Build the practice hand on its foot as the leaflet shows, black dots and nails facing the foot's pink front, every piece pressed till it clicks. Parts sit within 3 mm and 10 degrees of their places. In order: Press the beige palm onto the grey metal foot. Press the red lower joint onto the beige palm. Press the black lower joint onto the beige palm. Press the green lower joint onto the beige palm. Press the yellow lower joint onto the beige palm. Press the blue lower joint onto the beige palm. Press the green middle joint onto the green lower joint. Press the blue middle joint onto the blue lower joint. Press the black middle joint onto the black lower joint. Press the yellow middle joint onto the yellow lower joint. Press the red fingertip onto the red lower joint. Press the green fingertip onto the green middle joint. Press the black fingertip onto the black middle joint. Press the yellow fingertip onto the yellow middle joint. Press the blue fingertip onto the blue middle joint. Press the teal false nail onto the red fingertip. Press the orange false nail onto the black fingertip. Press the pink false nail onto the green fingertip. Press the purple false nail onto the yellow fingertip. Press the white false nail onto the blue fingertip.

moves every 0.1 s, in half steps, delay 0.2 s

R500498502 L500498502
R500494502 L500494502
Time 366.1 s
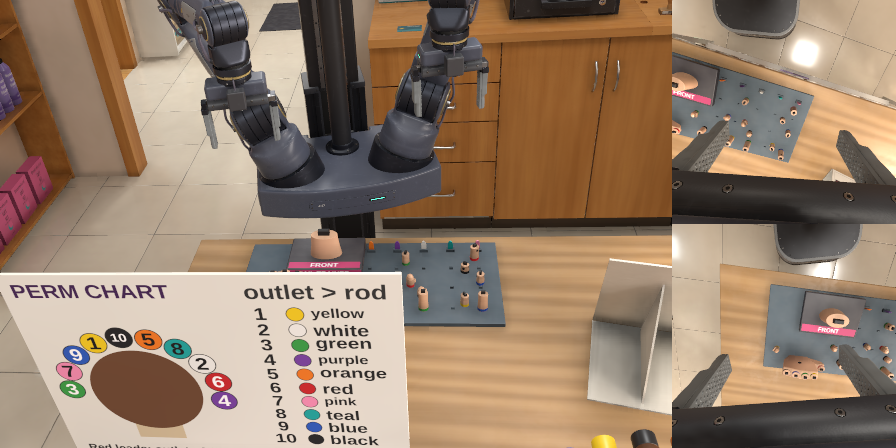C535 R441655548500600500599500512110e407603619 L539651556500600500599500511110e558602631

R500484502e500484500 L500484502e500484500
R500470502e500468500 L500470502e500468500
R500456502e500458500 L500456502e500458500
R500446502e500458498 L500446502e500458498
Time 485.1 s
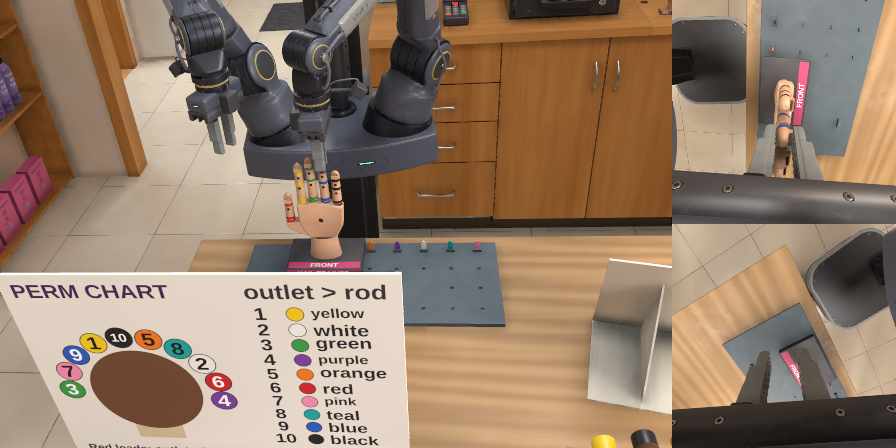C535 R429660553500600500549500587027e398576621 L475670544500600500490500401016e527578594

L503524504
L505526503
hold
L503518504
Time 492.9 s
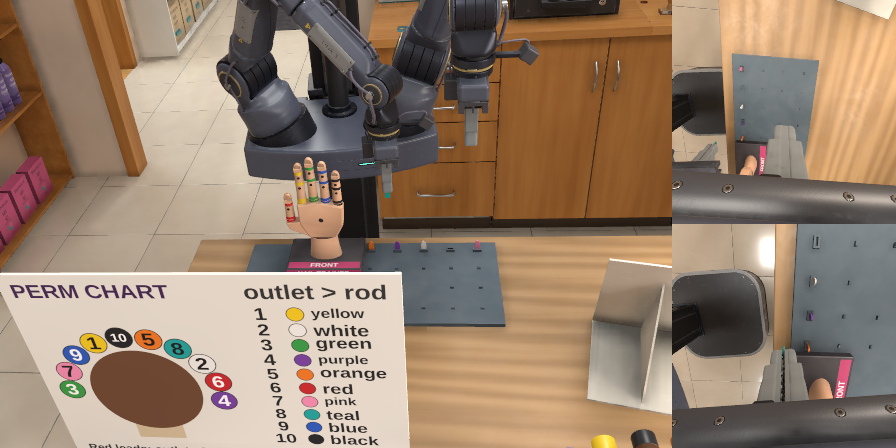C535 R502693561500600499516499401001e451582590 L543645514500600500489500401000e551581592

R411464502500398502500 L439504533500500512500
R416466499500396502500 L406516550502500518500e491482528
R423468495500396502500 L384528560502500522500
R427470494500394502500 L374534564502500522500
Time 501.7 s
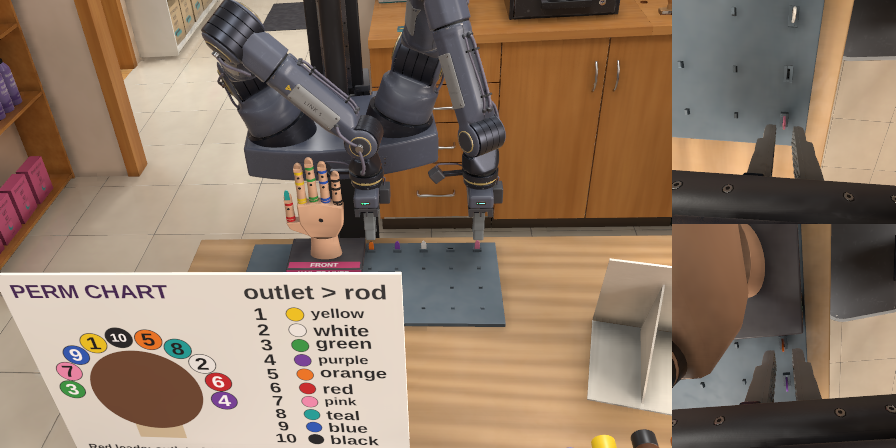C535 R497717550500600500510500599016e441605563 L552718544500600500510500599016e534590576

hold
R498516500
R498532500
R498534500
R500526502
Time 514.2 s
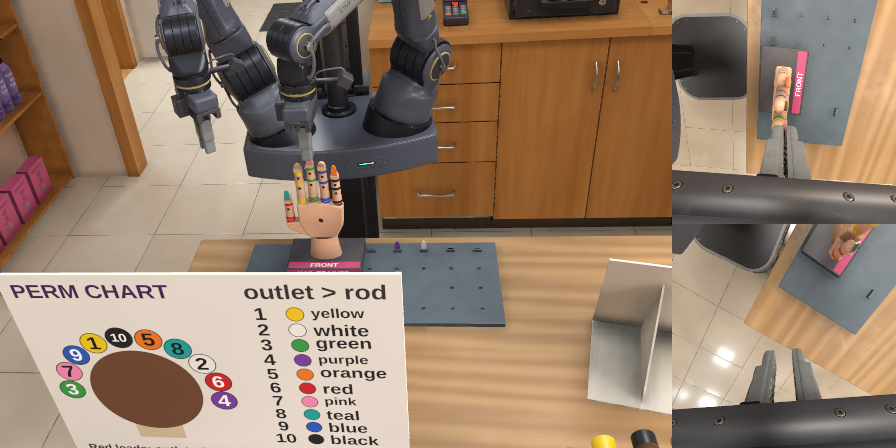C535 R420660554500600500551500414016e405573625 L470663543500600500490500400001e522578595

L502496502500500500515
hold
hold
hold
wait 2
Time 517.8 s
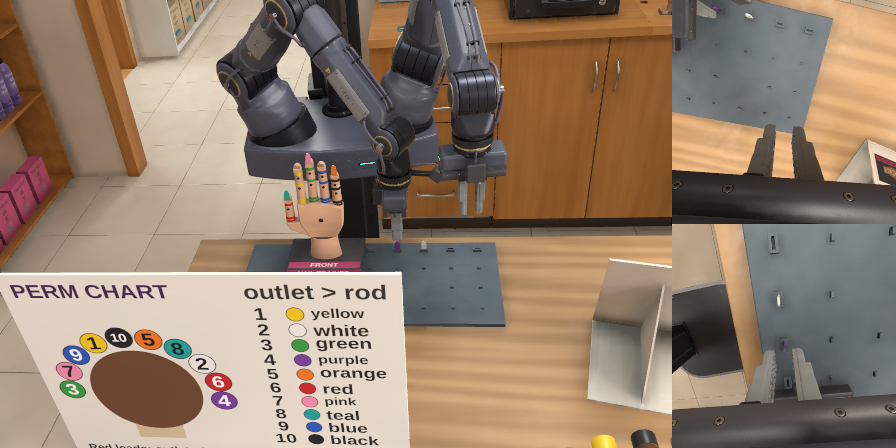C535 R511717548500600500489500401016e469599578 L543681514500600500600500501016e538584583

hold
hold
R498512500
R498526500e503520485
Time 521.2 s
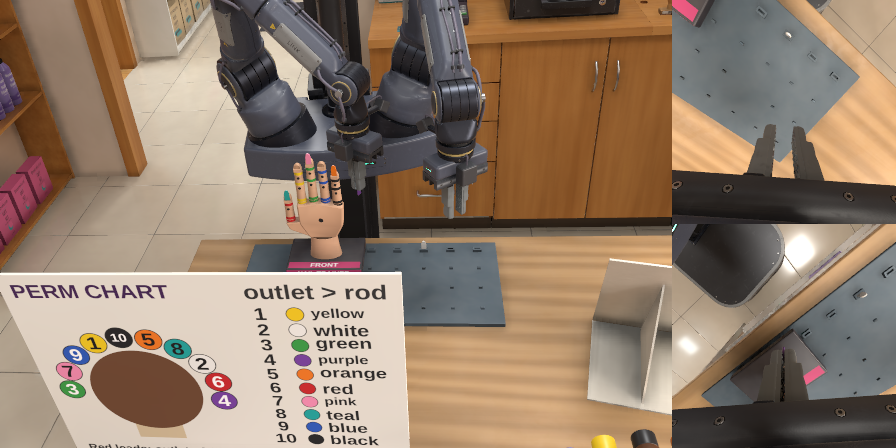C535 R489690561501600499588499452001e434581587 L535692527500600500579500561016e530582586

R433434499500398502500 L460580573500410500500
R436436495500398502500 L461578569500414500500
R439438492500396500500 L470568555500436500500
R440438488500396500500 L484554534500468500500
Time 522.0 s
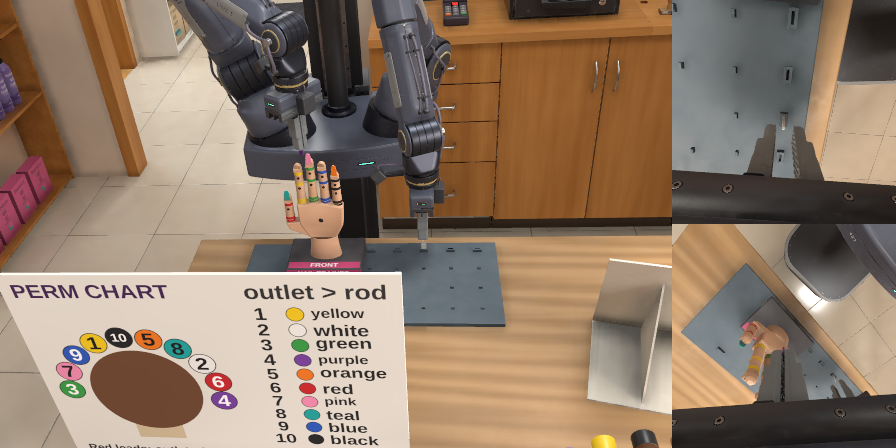C535 R463663557501600500552500585001e406577604 L524718547500600501510499599016e513589581

R504476440500440502500e497524445 L500500500500500500500
R514502456500472500500
R514514481498494500500
hold
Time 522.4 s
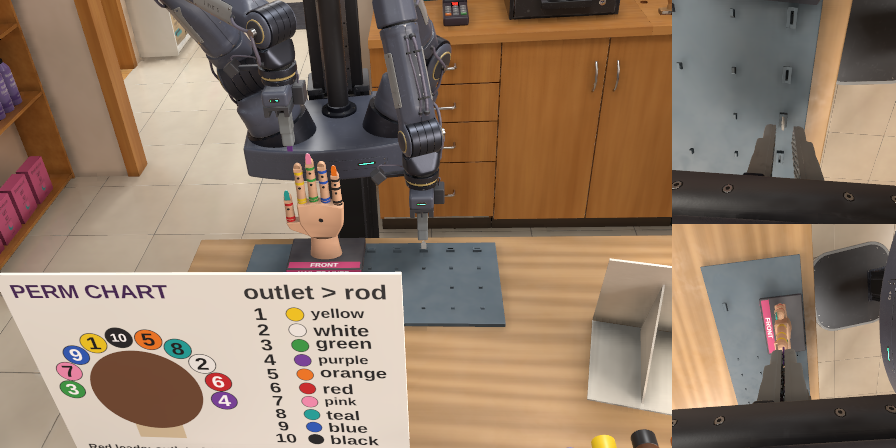C535 R462658545500600501510499600001e405581595 L524718547500600501510499599016e513589580

hold
hold
R500500500
hold
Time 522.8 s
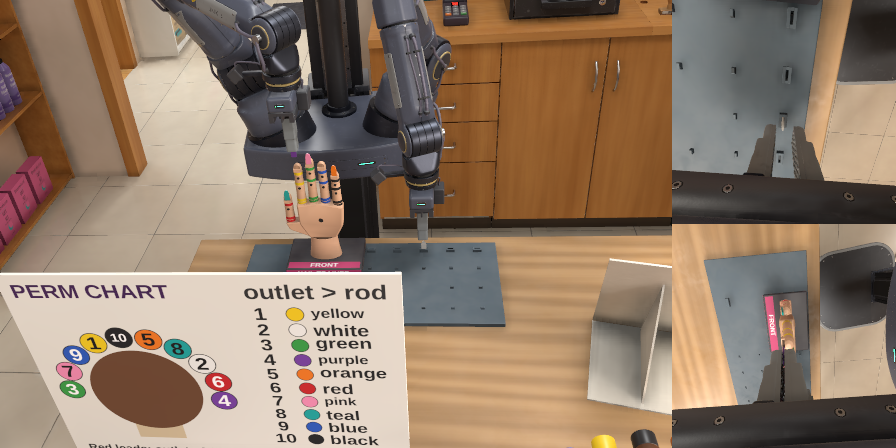C535 R463659544500600500510500600001e405582594 L524718547500600501510499599016e513589580

hold
R502500502 L502498502
hold
L502500502
hold
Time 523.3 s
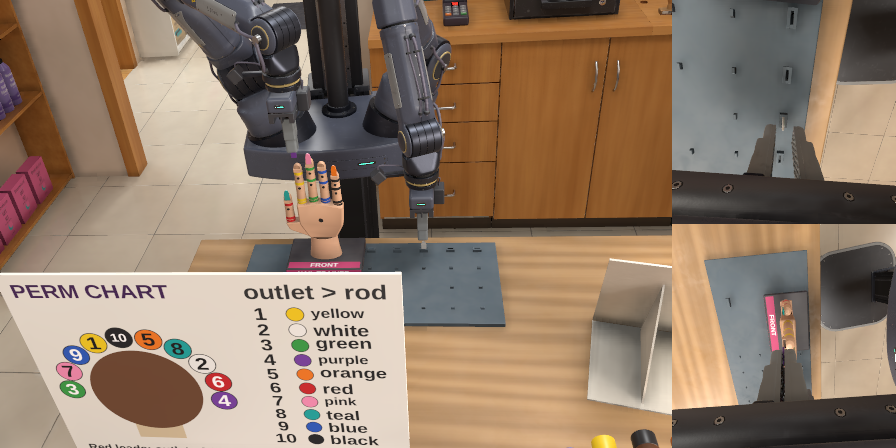C535 R463659544500600500510500600001e405582594 L524718547500600501511499599016e514589580

hold
R501510504 L500514502
R501522504 L500528500
R500522502 L502528500
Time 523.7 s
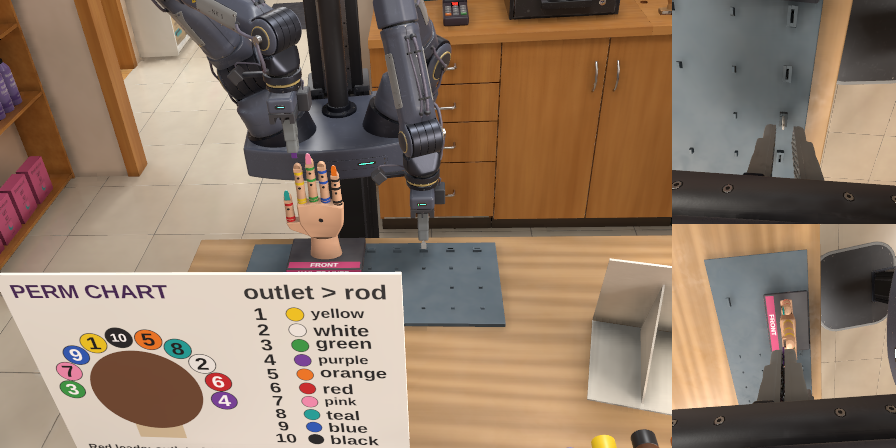C535 R463660544500600500510500600001e405582593 L524719547500600501511499599016e514590579

R501516504 L500522502
R501512504 L501512504498500500500
R500512502
R500512502
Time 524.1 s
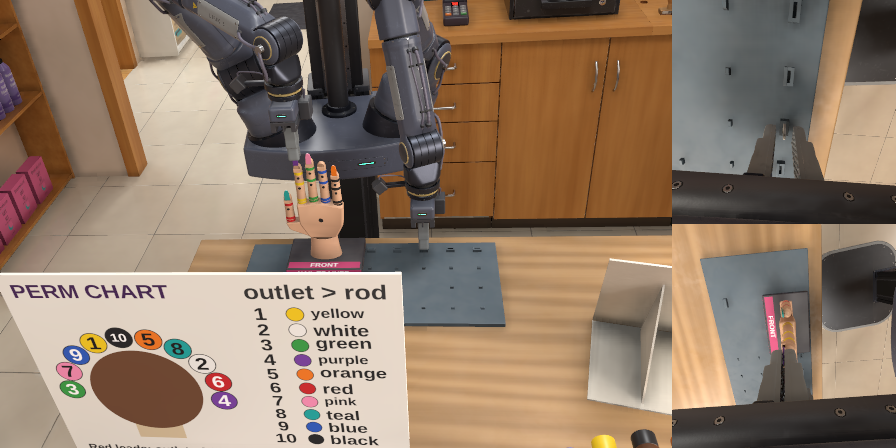C535 R463664544500600500510500600001e406583592 L525724547500600500511500599016e515593575

R500512502
R500512502
R500514502
R498516502
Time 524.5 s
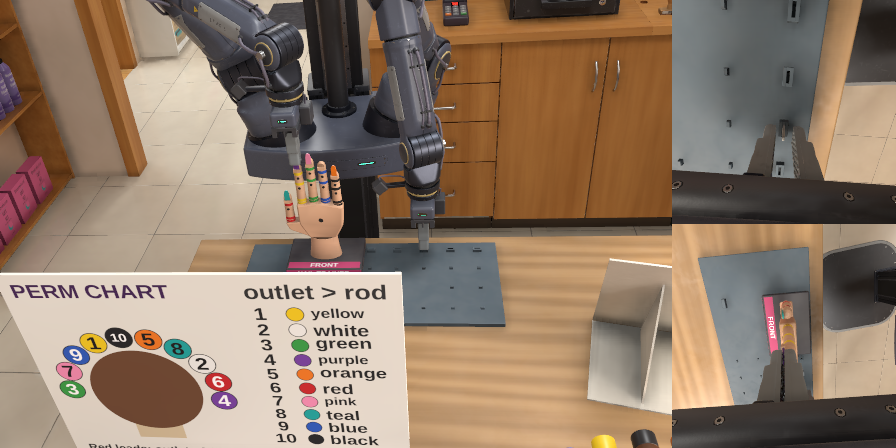C535 R464666544500600499510500600001e406583591 L525724547500600500511500599016e515593575

R498516502 L500500500
R499516504
R499514504
R497506505
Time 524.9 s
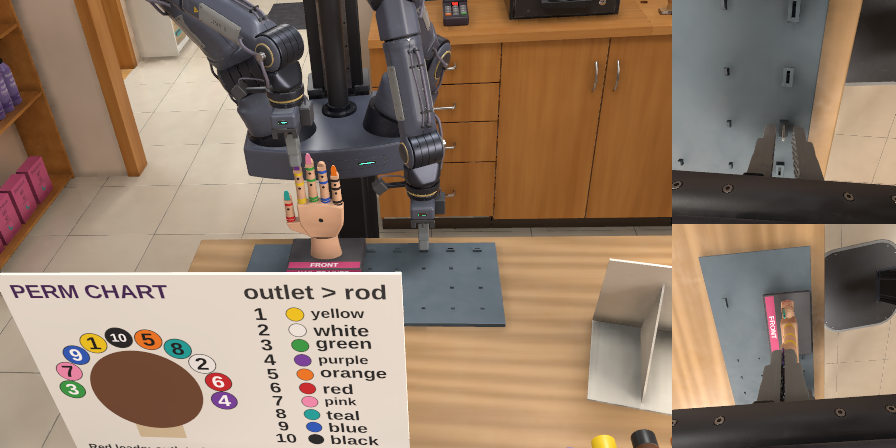C535 R464667544500600499510501600001e406583591 L525724547500600500511500599016e515593575

R497496505
hold
R499496504
hold
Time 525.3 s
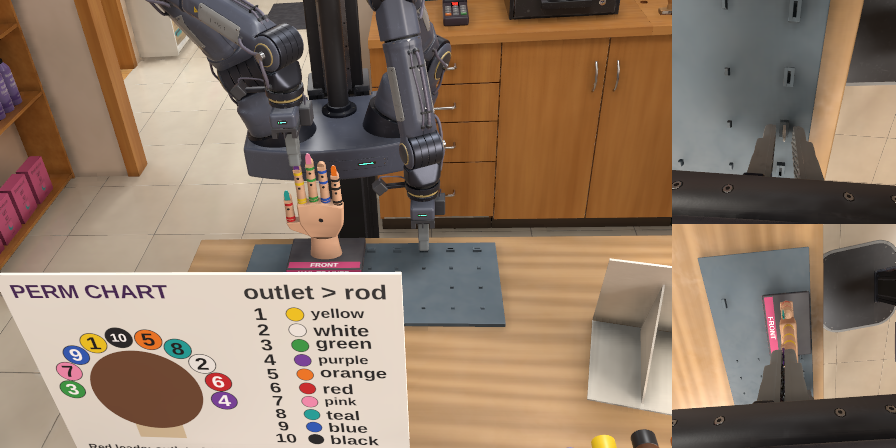C535 R463666544500600500510500600001e406583591 L525724547500600500511500599016e515593575

hold
R500496502500500500513 L500498502500500500484
hold
hold
hold
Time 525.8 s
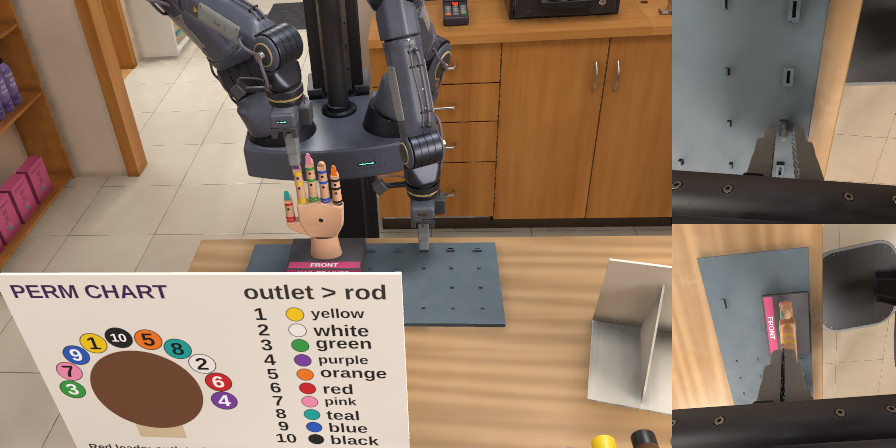C535 R463666544500600500510500600005e405583591 L525724547500600500511500599016e515593576

hold
R500500502
R500496502 L500498502
R498478500 L500484502
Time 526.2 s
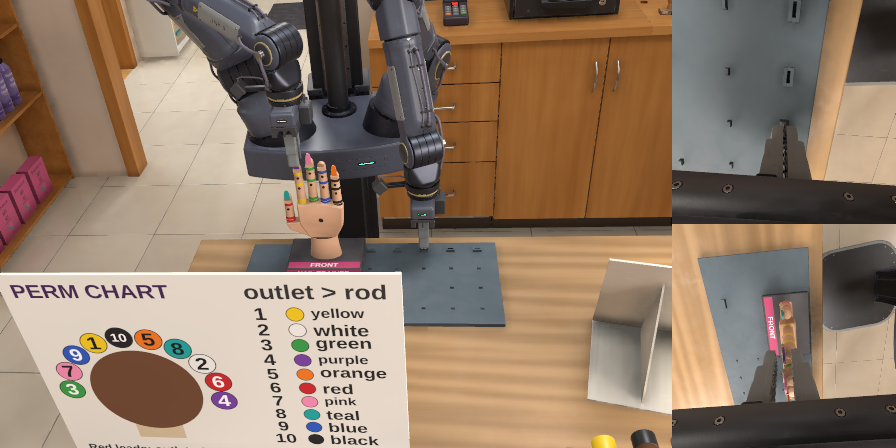C535 R463666544500600500510500600014e406583591 L525724547500600500511500599001e515593576

R491460496 L498466502500502500500
R453460471 L492440502500518500500
R413472442 L484420499500540500500
R390488429 L469412498500568500500
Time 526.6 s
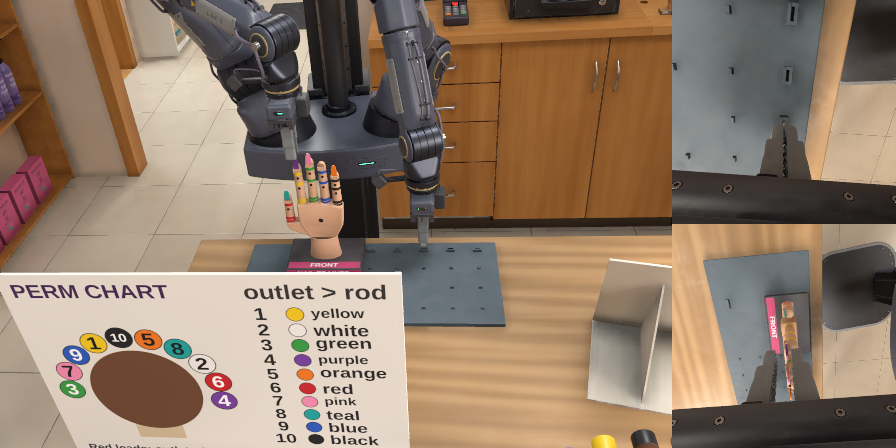C535 R459660541500600500510500600014e404582594 L524717547500600500516500599001e514588581

R394500432500498500500 L459416498500588500500
R420510449 L453420497500598500500
R450514467 L452422495500600500500
R476510484 L448422496500602500500
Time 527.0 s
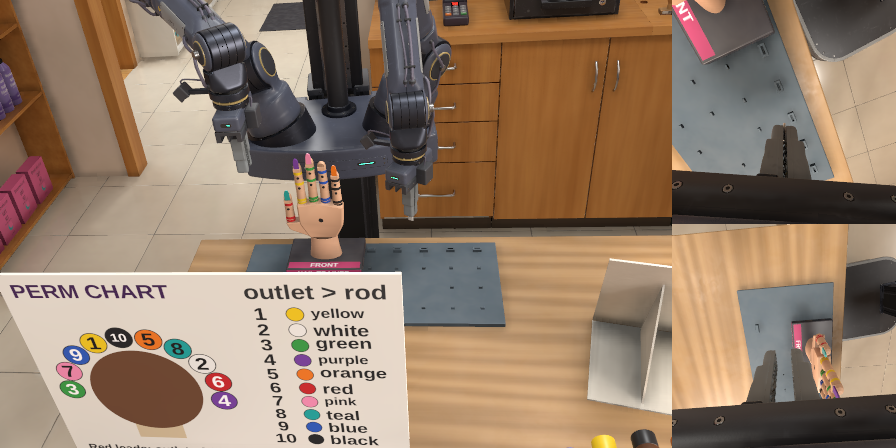C535 R438659527501600500509500600014e398585593 L516699546500600500569500572001e518578595

L449426498500600500500
L447426499500600500500
L444426497502602500500
L444430495502600500500
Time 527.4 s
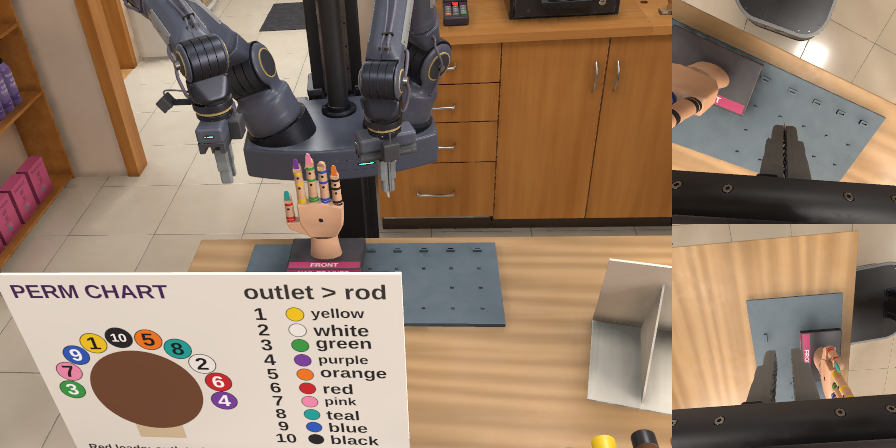C535 R435661525501600500509500600014e398586592 L504682545500600499600500504001e526574603

L444432495500600500500e509498504
L446436497500600502500e504500501
L442436497500604502500
L444440497500604500500
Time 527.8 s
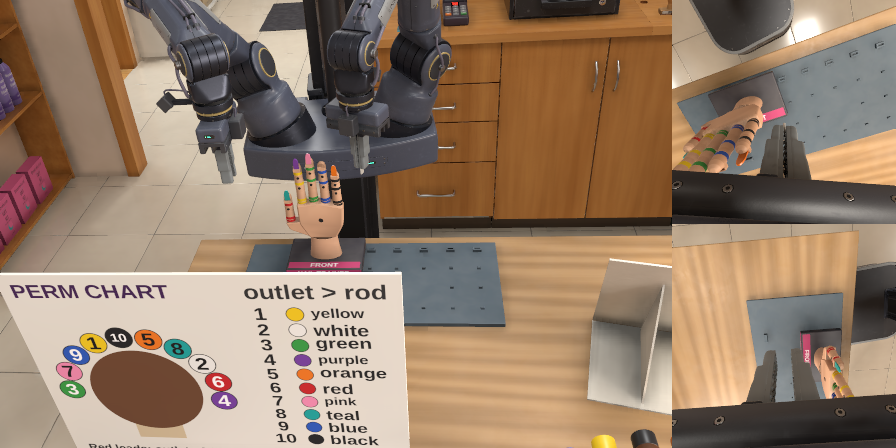C535 R435661525501600500509500600014e398586592 L492667544500600500575500434001e529573604

L444446497500602500500
L446458497500594500500
L453476497500578500500
L469502500500546500500
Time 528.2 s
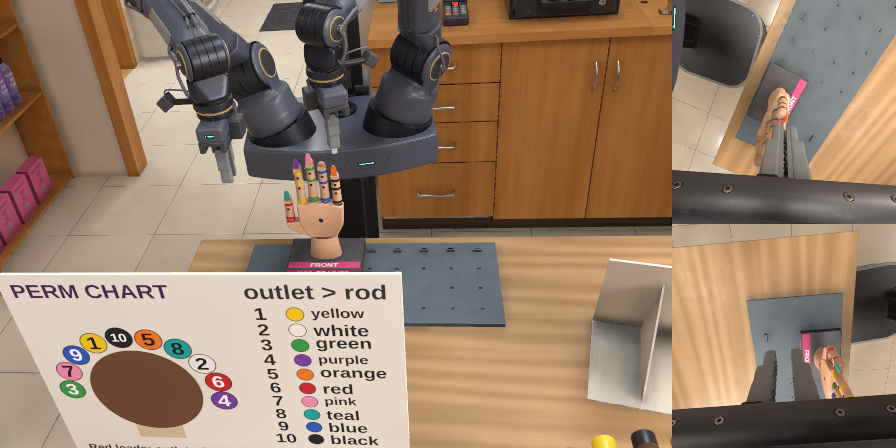C535 R435661525501600500509500600014e398586592 L480656543500600500511500401001e528575601

L488520500
L498520502
hold
hold
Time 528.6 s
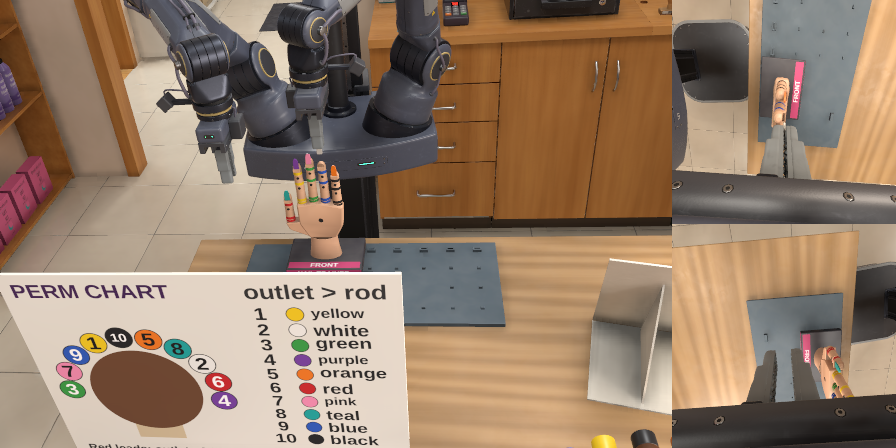C535 R435661525501600500509500600014e398586592 L475658543500600500490500400001e526576598

hold
hold
hold
R503496504
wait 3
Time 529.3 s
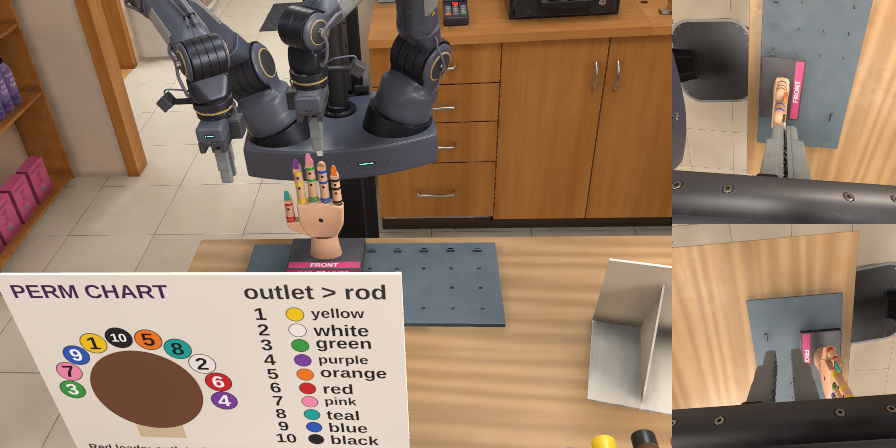C535 R435660525501600500509500600014e398586592 L475658543500600500491500400001e526576598

L501512504500502500500
L501524504
L503524504
L502518502
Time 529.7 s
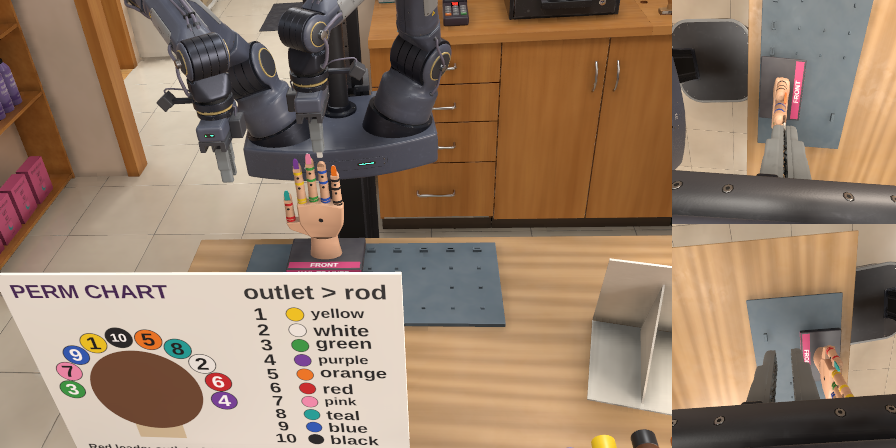C535 R435660525501600500509500600014e398586592 L475661543500600500490500401001e526576597

L500514502
L500510502
L503510504
L503510504
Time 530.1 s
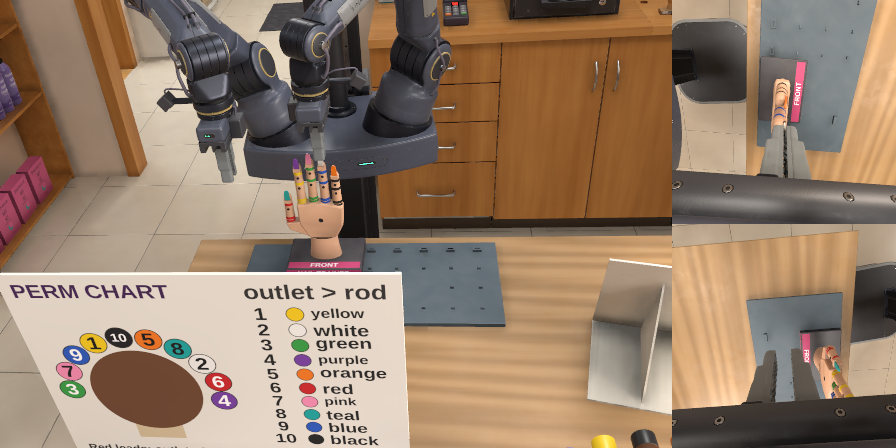C535 R435660525501600500509500600014e398586592 L475664543500600500490500401001e525577596

L502512502
L502516500
L502520502
L503522504
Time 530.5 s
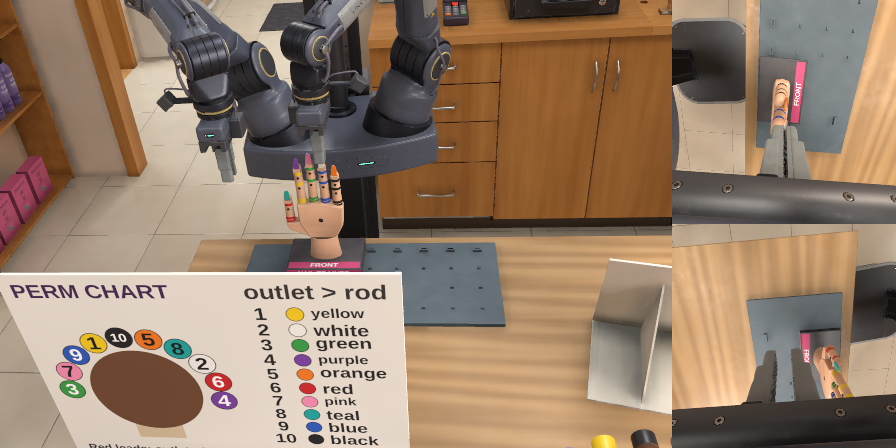C535 R435660525501600500509500600014e398586592 L475666543500600500490500401001e525577596

hold
L503518505
L503508504
L503498504
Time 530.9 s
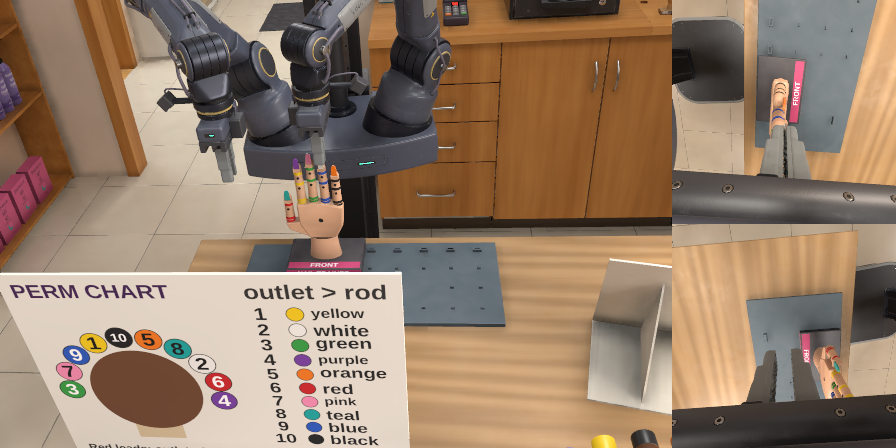C535 R435660525501600500509500600014e398586592 L475666542500600499490499401001e525577596

L503496504
hold
hold
hold
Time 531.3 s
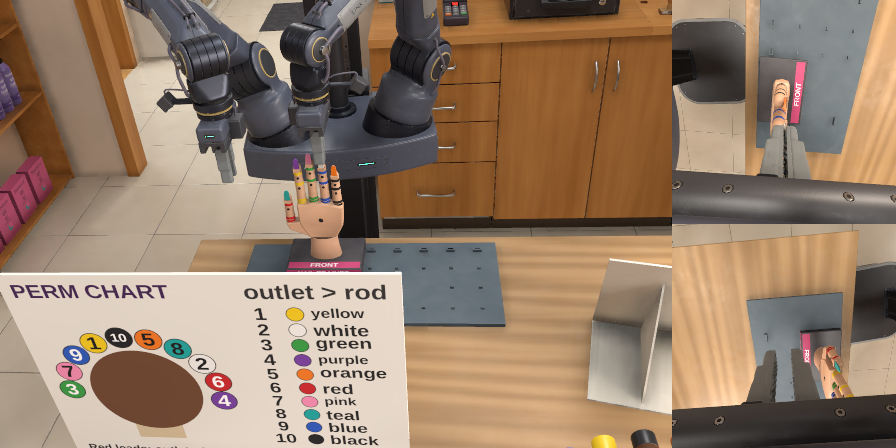C535 R435660525501600500509500600014e398586592 L475666543500600500490500401001e525577596

hold
hold
hold
L503496504
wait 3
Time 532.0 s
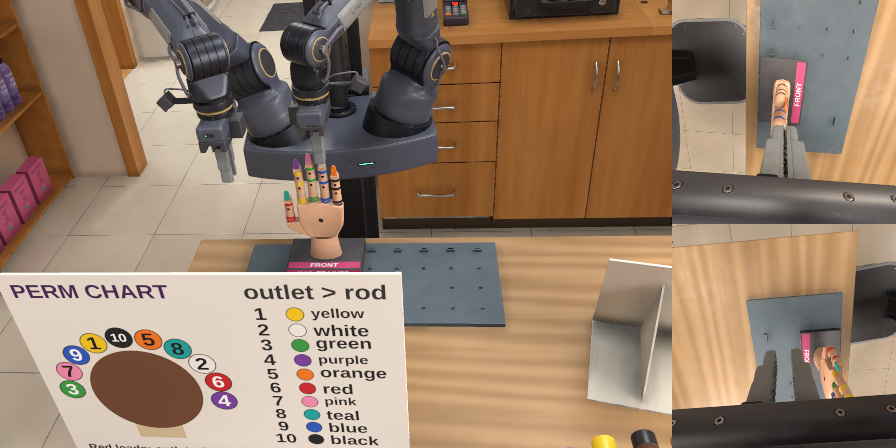C535 R435660525501600500509500600014e398586593 L475666543500600500490500401001e525577596

L502504502
L502512502
L502518502
L503522504
L503524504
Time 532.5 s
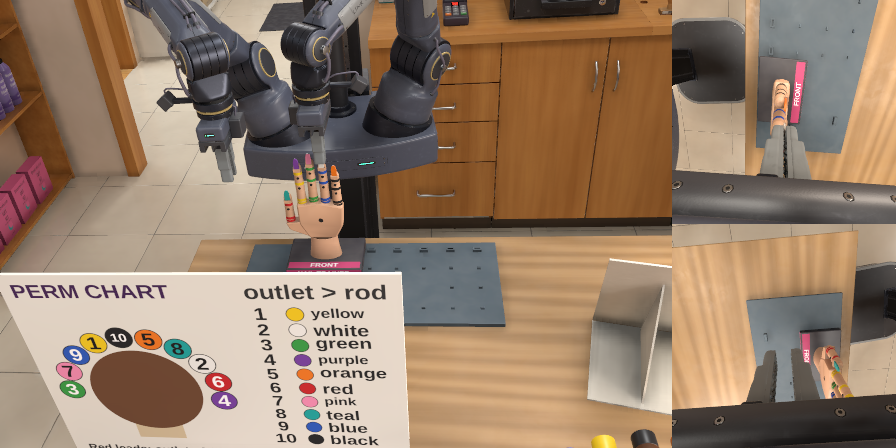C535 R435660525501600500509500600014e398586592 L475666543500600500490500401001e525577596

L505520505
L505512505
L505502505
L503500504
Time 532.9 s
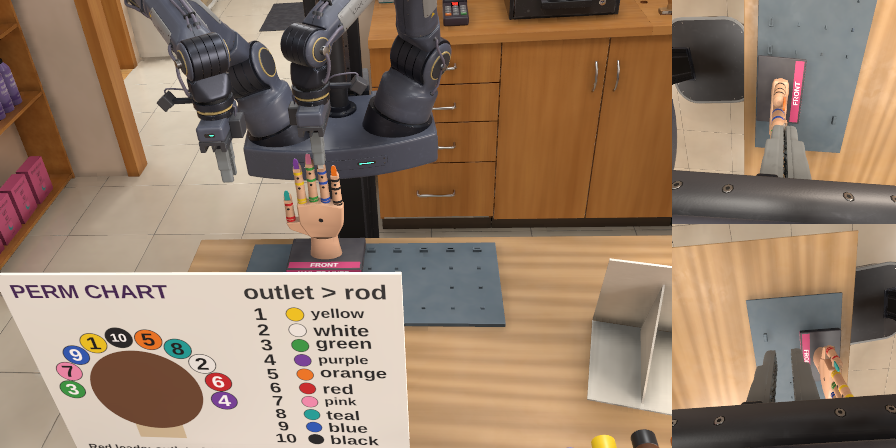C535 R435660525501600500509500600014e398586592 L475666542500600499490499401001e525577596

hold
hold
hold
L503498504
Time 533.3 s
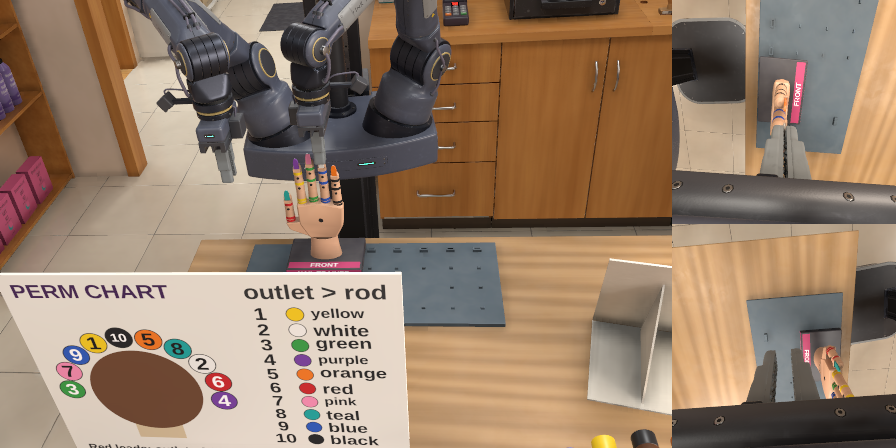C535 R435660525501600500509500600014e398586592 L475666543500600500490500401001e525577596

L503494504
hold
hold
L500496502500500500540
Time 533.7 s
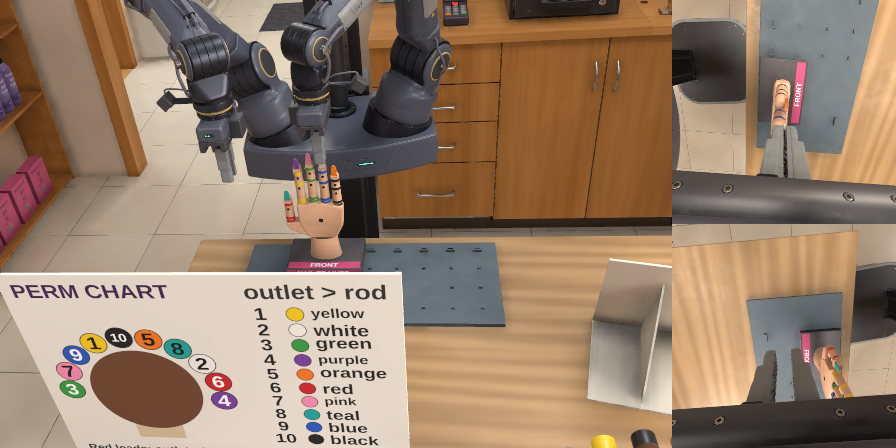C535 R435660525501600500509500600014e398586592 L476665543500600500490500401001e525577596

L500496502500500500540
L502496502500500500540
L502496502500500500540
L502498502500500500528
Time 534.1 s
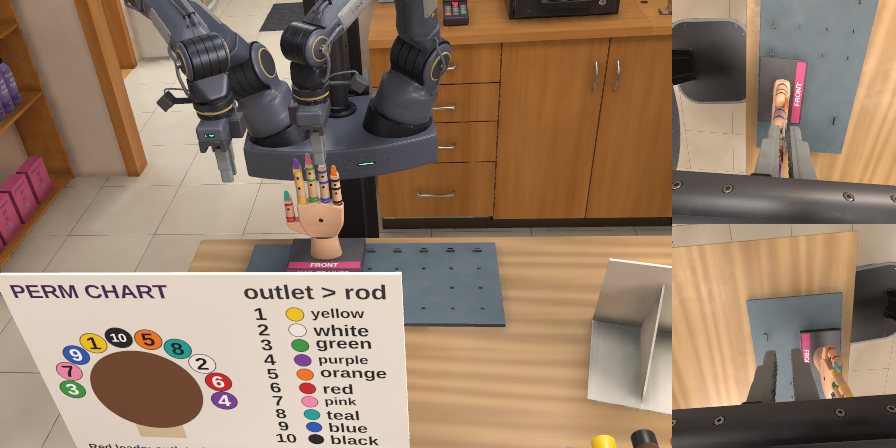C535 R435660525501600500509500600014e398586593 L475665543500600500490500401022e525577596

hold
hold
hold
hold
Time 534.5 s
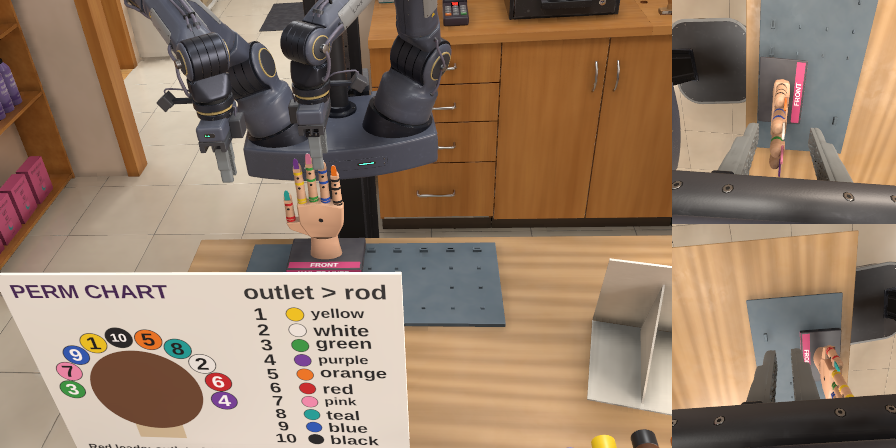C535 R435660525501600500509500600014e398586592 L476665543500600500490500401050e525577596

L500486502
L503464504e501492514
L509432504
L517406505
L526396505
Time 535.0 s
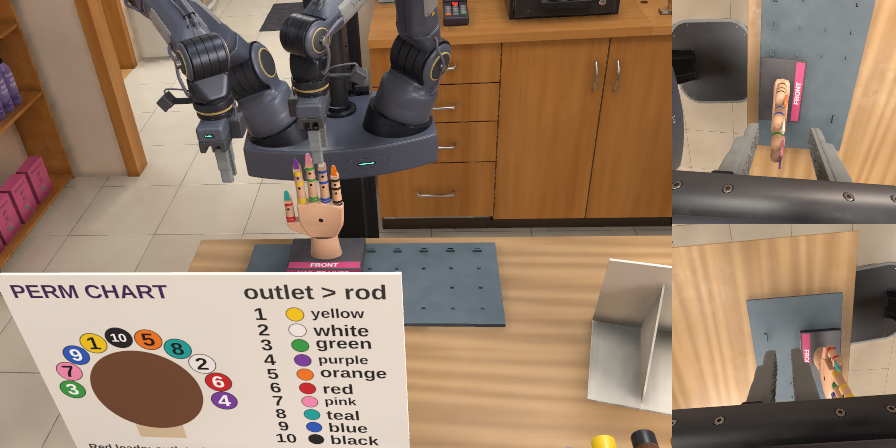C535 R435660525501600500509500600014e398586592 L476657543500600500490500401050e526575599

L528400507
L524430505
L515462505500500500500
L509484502
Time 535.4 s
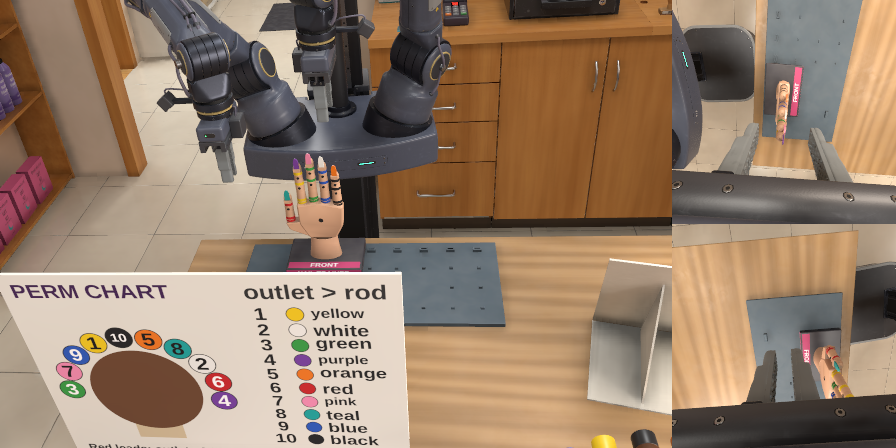C535 R435660525501600500509500600014e398586592 L481637544500600500490500401050e532573604

hold
hold
hold
hold
hold
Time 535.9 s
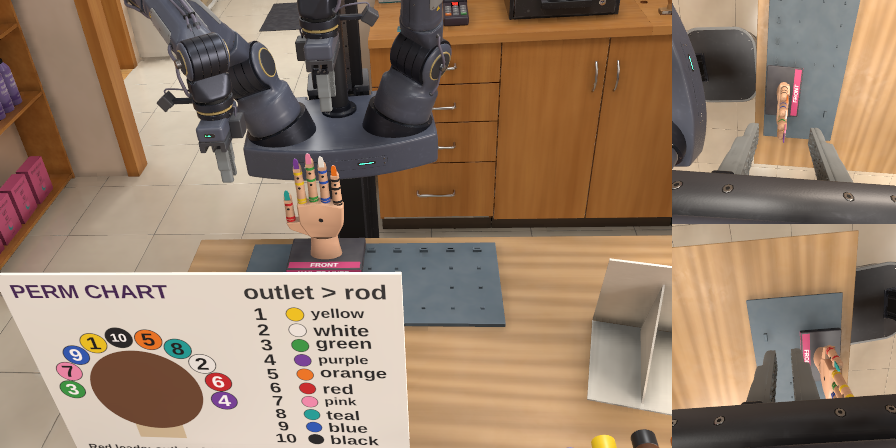C535 R435660525501600500509500600014e398586592 L482636544500600500490500401050e532573604

L500500502
hold
L501500504
hold
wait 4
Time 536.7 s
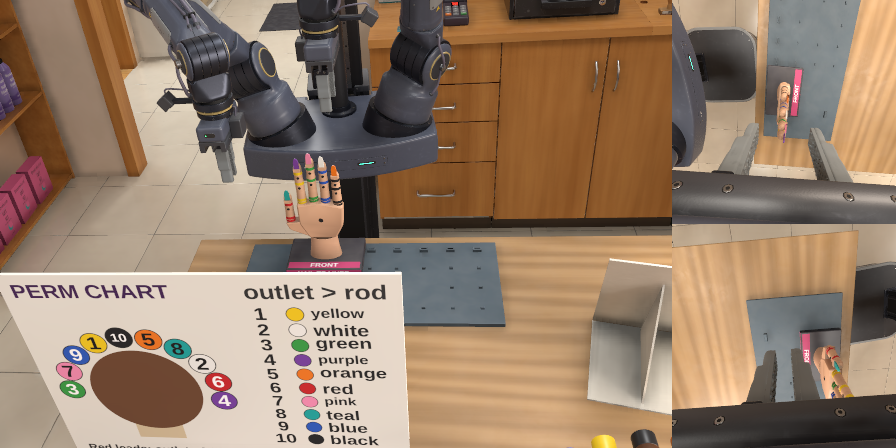C535 R435660525501600500509500600014e398586592 L482636544500600500490500401050e532573604

hold
hold
hold
hold
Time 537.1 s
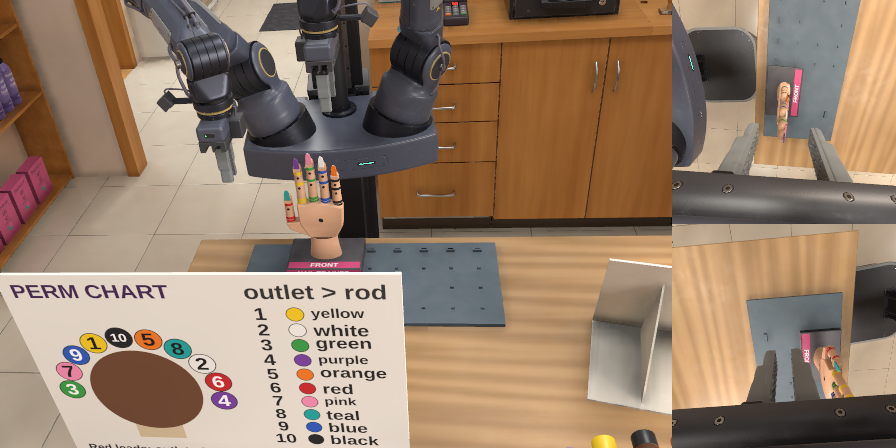C535 R435660525501600500509500600014e398586592 L482636544500600500490500401050e532573604

hold
hold
hold
hold
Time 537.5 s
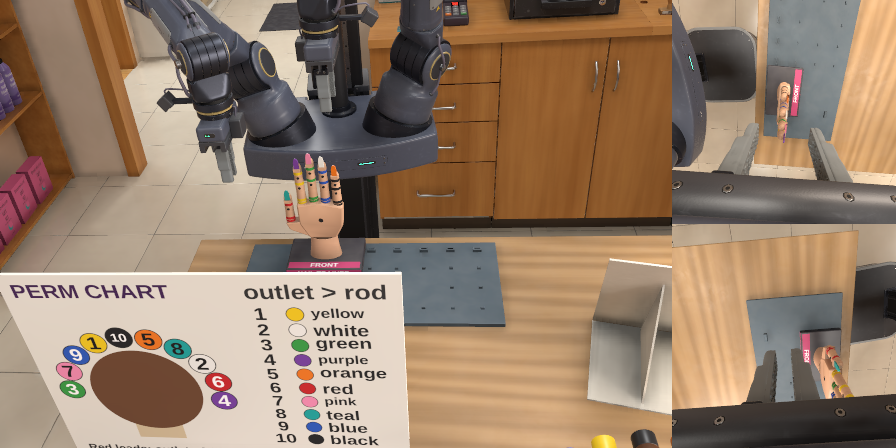C535 R435660525501600500509500600014e398586592 L482636544500600500490500401050e532573604

done
